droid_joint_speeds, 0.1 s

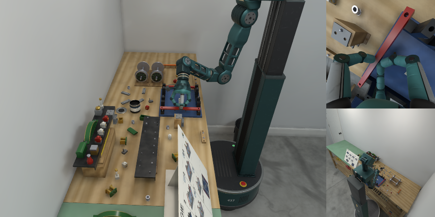R joints -20 7 114 49 -93 123, 388 233 45, 5 25 -97, 3 -97 -25, 8, tips 0 -22 137, 8 5 131, -4 3 132. Torso joints 706. Base. Camera 435 1378 854, 3 -81 -58, -100 -5 1

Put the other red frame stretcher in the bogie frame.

[0.00, -0.02, -0.06, 0.00, 0.05, -0.06, 1.00, 0.000, 0.000, 0.000, 0.000, 0.000, 0.000, 0.000, 0.000, 0.000, -0.001, 0.000, 0.000, 0.00]
